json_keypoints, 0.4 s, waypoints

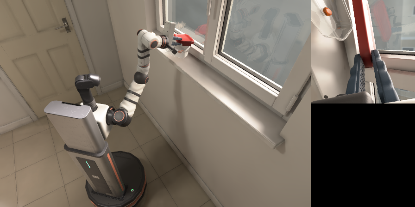R 412 -436 1274, 74 -55 -39, 38 -13 91, 16. Camera -607 -604 1833, 67 22 -71, 25 -97 -6
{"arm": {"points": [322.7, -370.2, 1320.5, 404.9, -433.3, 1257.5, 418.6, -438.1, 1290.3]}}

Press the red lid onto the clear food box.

{"arm": {"points": [332.3, -427.0, 1311.8, 433.8, -449.2, 1250.0, 445.8, -449.0, 1276.4]}}
